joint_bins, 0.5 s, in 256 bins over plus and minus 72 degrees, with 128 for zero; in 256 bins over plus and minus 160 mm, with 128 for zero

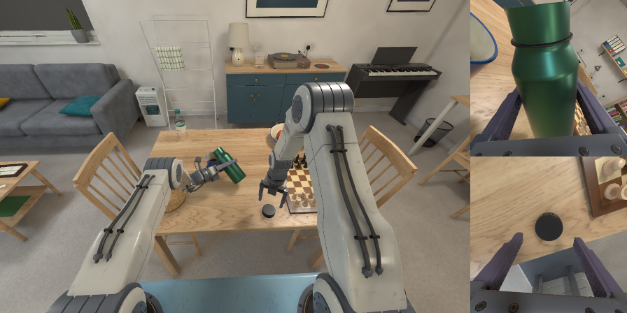R joints -1 52 108 1 20 -154, 695 -175 87, 0 0 -100, -43 -90 0, 80. L joints 0 91 61 120 69 82, 913 -17 104, 57 -81 -11, -38 -38 84, 69. Torso joints 765. Camera 244 -4 763, 74 -3 -67, -5 -100 0

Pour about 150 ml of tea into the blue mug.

128 128 128 128 128 128 254 128 128 128 128 128 128 189 128
